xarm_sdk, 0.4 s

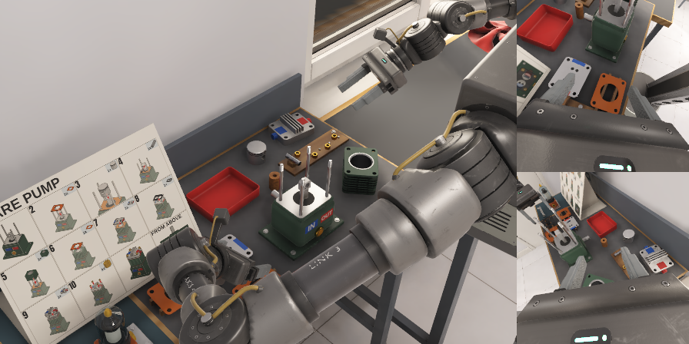R 490 -190 229, 45 70 -55, 85 -53 1, 64. L 442 273 116, 7 -75 -66, -100 -7 -3, 96. Camera -101 934 1128, 45 -59 -67, -79 -61 0
right.set_servo_cartesian([489.7, -189.5, 229.3, 178.6, -56.3, 58.8])
right.set_gripper_position(493)
left.set_servo_cartesian([441.6, 273.0, 116.5, -177.5, -48.5, -88.1])
left.set_gripper_position(744)

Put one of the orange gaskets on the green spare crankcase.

right.set_servo_cartesian([552.5, -161.8, 145.9, 179.5, -56.8, 42.3])
left.set_servo_cartesian([415.5, 272.6, 55.6, -180.0, -45.2, -95.8])
left.set_gripper_position(721)
